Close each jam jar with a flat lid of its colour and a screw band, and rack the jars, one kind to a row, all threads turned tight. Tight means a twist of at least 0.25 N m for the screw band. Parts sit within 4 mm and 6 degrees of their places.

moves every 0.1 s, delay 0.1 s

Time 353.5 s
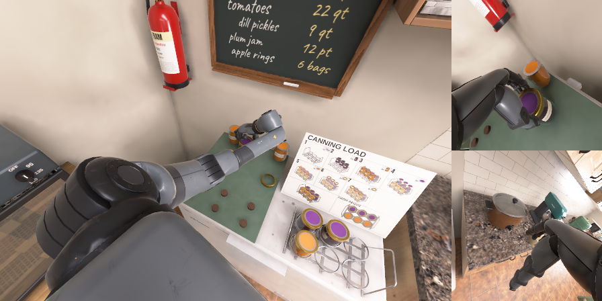C548 R659578225502600500596498527096t517487622i529606623m506607625r482607621e583524145 L527657405501600502586500449064t517494623i527413625m506412624r486457556e493602321

L495504495500480501500
L497508497500489501500
L499509499499499500500
L500507499499512500500
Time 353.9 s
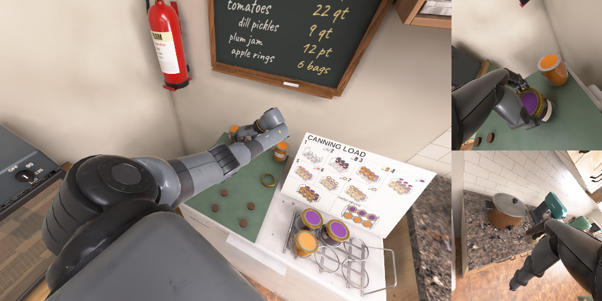C548 R659578225502600500596498527096t517487622i529606623m506607625r482607621e583524145 L525659404500600501596501472064t517494623i527413625m506412624r486457556e498597322

L500508498499524500500e469528492
L500508498498534500500e457533490
L500508498498540501500e453530489
L500509497499543501500e452524489
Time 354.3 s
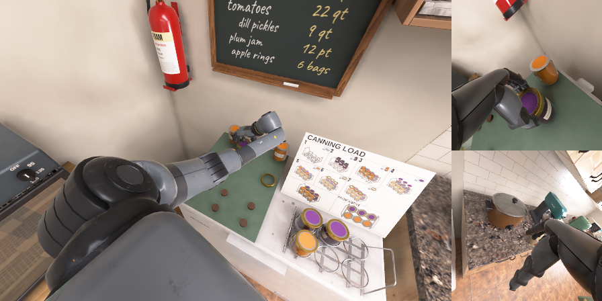C548 R659578225502600501596498527096t517487622i529606623m506607625r482607621e583524146 L526659405501600501578500438064t517493623i527413625m506412624r486457556e483608320

L500509497499543501500e453517491
L499509498498543501500e455510494
L499509498498543501500e456505496
L499510498499542500500e459500498
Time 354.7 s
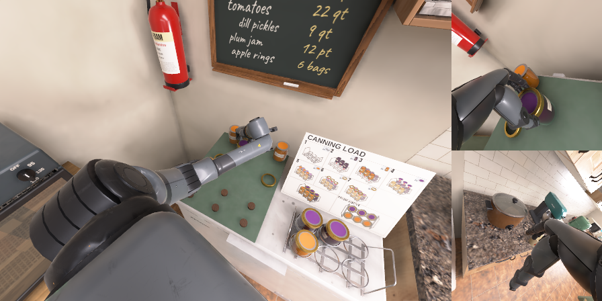C548 R659578225502600501596498527096t517487622i529606623m506607625r482607621e583524146 L526659405500600501526501403064t517494623i527413625m506412624r486457556e464613318

L499510498499542500500e462496501
L498510498498543500500e466491505
L498510498498543501500e470486509
L498510499499542501500e475480514
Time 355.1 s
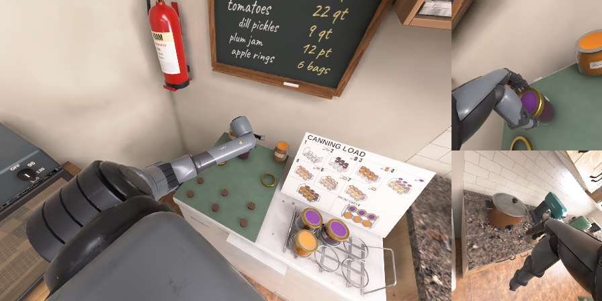C548 R659578225502600501596498527096t517487622i529606623m506607625r482607621e583524146 L526659404500600501456501410064t517494623i527413625m506412624r486457556e449608321

L498510499498542500500e482477517
L498511499498543500500
L497511499498542501500
L497511499498542501500
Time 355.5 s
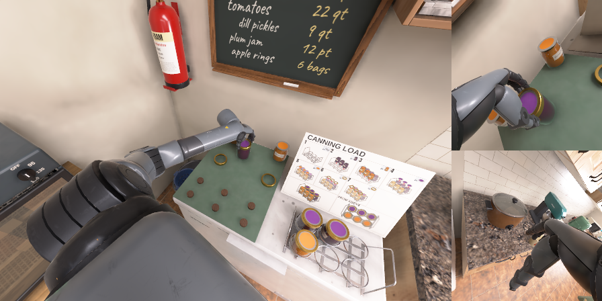C548 R659577225502600501596498527096t517487622i529606623m506607625r482607621e583524146 L526659404500600502416501447064t517494623i527413625m506412624r486457556e445597329

L497511499498542501500
L497511499498541501500
L498510499498537501500
L498510499498523501500
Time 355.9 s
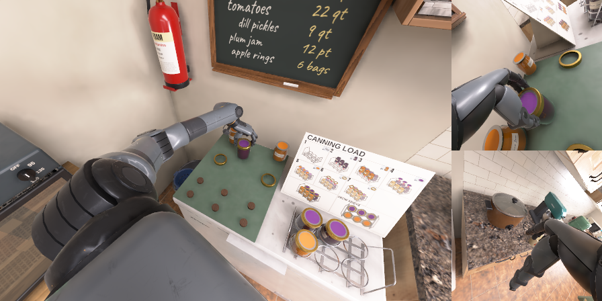C548 R659578225502600501596497527096t517487622i529606623m506607625r482607621e583524146 L526659405501600502400501504064t517494623i527413625m506412624r486457556e457591337

L499510499499509501500
hold
L498510498
hold
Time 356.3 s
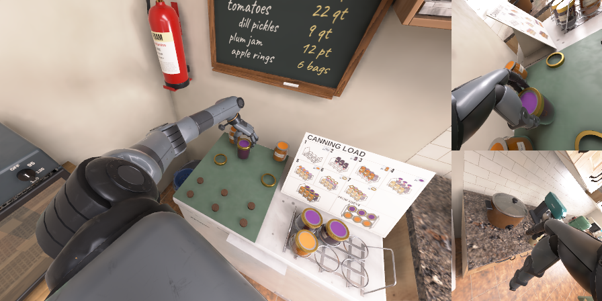C548 R659578225502600501596498527096t517487622i529606623m506607625r482607621e583524146 L526659404501600502402501517064t517494623i527413625m506413624r486457556e460590337

hold
L498502499
L498496499499499501500
L499495499499488500500
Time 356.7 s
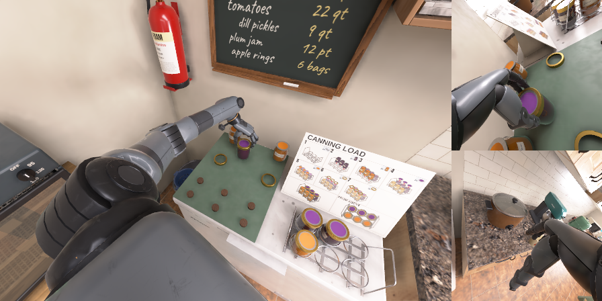C548 R659578225502600500596498527096t517487622i529606623m506607625r482607621e583524145 L525659404500600501401500517064t517494623i527413625m506412624r486457556e458590337

L500494499500476500500
L499495499501467501500
L500496498501461500500
L502498498501459499500
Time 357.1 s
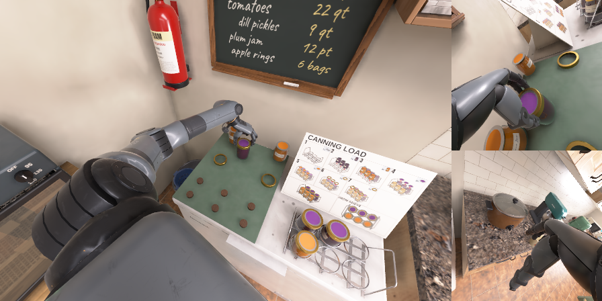C548 R659577225502600500596498527096t517487622i529606623m506607625r482607621e583524145 L525658403499600500403499478064t517494623i527413625m506412624r486457556e446593331

L503498499501459499500
L503498499501459499500e498523481
L503498499502458500500
L501498499502458500500
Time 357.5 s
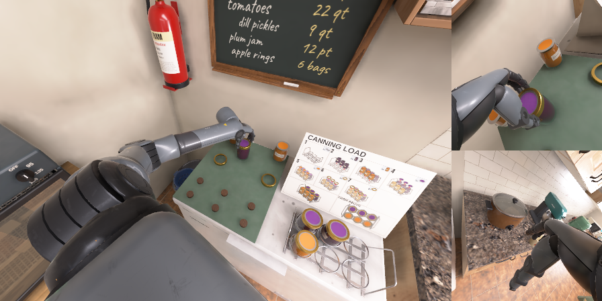C548 R659578225502600500596498527096t517487622i529606623m506607625r482607621e583524145 L526658403500600499434499425064t517494623i527413625m506412624r486457556e444602323

L501497500502458500500
L501497500501458500500
L501498500501458501500
L501498501501458501500e538507499
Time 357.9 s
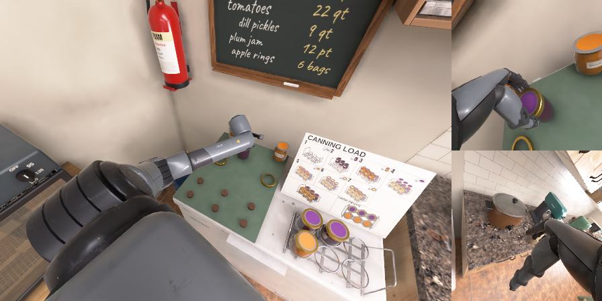C548 R659578225502600500596498527096t517487622i529606623m506607625r482607621e583524145 L526658403501600500491500400064t517494623i527413625m506412624r486457556e456610319

L501497501501458501500
L501497500500458501500
L500497499500458501500
L500497499500459501500
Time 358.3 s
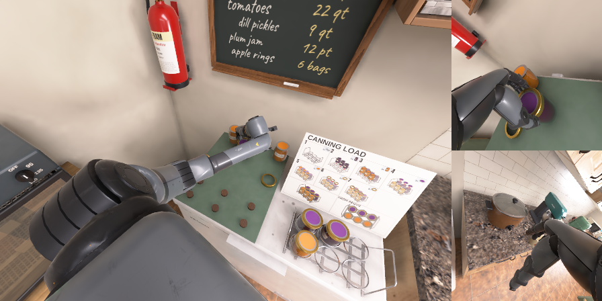C548 R659578225502600500596498527096t517487622i529606623m506607625r482607621e583524145 L526658404501600500559500419064t517494623i527413625m506412624r486457556e474610319

L500498500500459501500
L500499500500460501500
L500500499500464501500
L500505499500478501500
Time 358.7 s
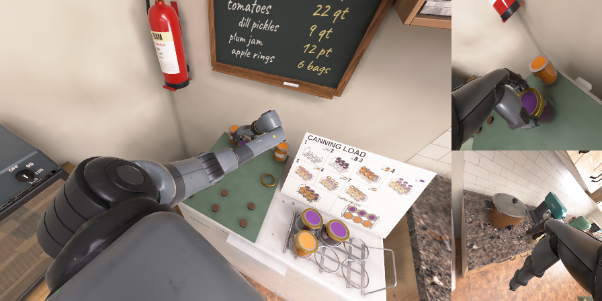C548 R659578225502600500596498527096t517487622i529606623m506607625r482607621e583524145 L526659404501600500592499460064t517494623i527413625m506412624r486457556e495599323

L500508499500495501500
L500507498500511500500
L499508497499524500500e467529493
L499508498499534501500e455532492
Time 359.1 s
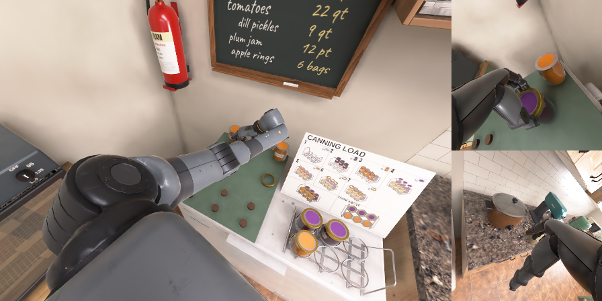C548 R659578225502600501596498527096t517487622i529606623m506607625r482607621e583524146 L526660405501600501592500461064t517493623i527413625m506412624r486457556e492601323

L499509498499541501500
L499509497498543501500
L499509497498543501500
L499509498499542501500
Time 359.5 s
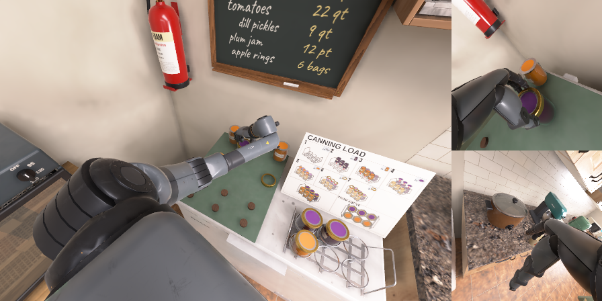C548 R659578225502600501596498527096t517487622i529606623m506607625r482607621e583524146 L526660405500600501554501416064t517494623i527413625m506412624r486457556e472611320

L498509498499543500500e454503498
L498510498498543500500e456497501
L498510498499543501500e461493503
L498510498499543501500e466489505
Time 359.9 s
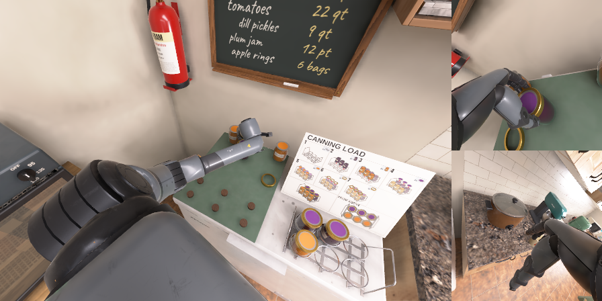C548 R659578225502600501596498527096t517487622i529606623m506607625r482607621e583524146 L527660405500600501494501400064t517494623i527413625m506412624r486457556e454609321

L497510498498543501500e471484508
L497510498498543500500e476479513
L497511498499542500500e482475516
L497511498499542501500e492474519
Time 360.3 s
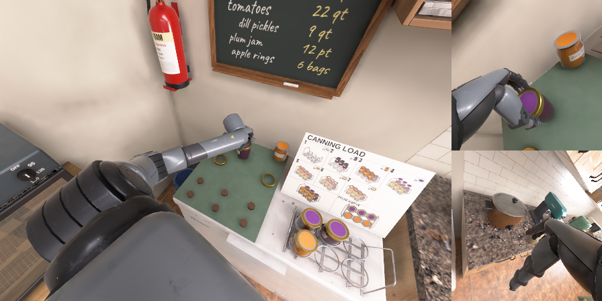C548 R659578225502600501596498527096t517487622i529606623m506607625r482607621e583524146 L526660404500600501436501423064t517494623i527413625m506412624r486457556e444600327

L496511499498543502500e504477519
L496511499498543501500
L496511499498542501500
L497511499498541501500
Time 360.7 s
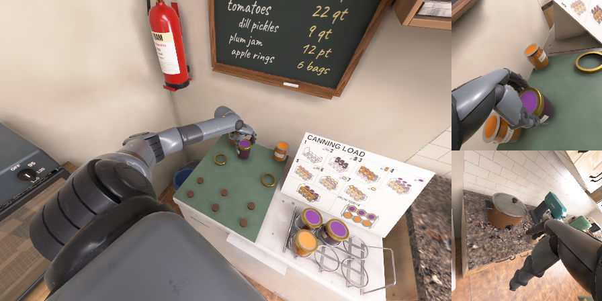C548 R659578225502600501596498527096t517487622i529606623m506607625r482607621e583524146 L526660405500600502403501475064t517494623i527413625m506412624r486457556e449592335

L497511499498537501500
L498510498499524501500
hold
hold
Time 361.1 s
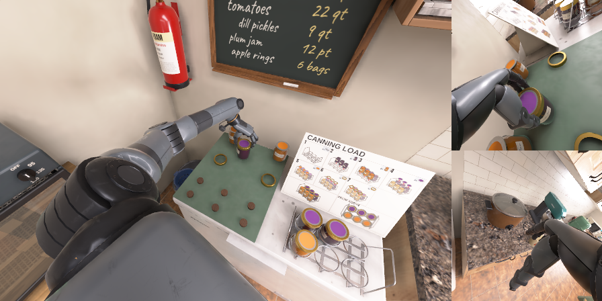C548 R659578225502600501596498527096t517487622i529606623m506607625r482607621e583524146 L526660404501600502401501517064t517494623i527413625m506413624r486457556e460589338

hold
L498505498t501473497i500512500m500513499
L498501498t500491500i500504500m500505500
L498500499499501501500t500501500i500499500m500500499
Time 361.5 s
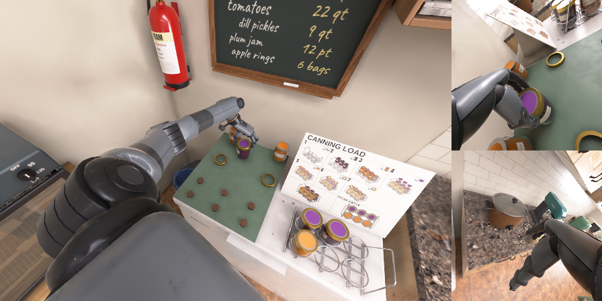C548 R659578225502600501596498527096t517487622i529606623m506607625r482607621e583524145 L526660404501600501402501517065t517494623i527413625m506412624r486457556e459589337

Lt501501500i500499500m500499500
Lt501502500i500499500m500499500
L499499498t500502500i500498500m500498500
L499496499t500506500i500495500m500495500r500501502
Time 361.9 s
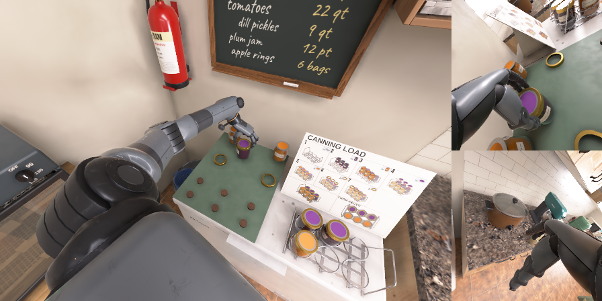C548 R659578225502600500596498527096t517487622i529606623m506607625r482607621e583524145 L526660403500600500402500518070t518496623i527410625m506410624r486457556e459589337

L500493500i501494500m500494500r500501505
L502491502t500503500i500497500r500503506
L503491502500497500500t500495500i500504500m500504500r500502509
L502495502500481500500t500489500i499510500m500511500r500501506
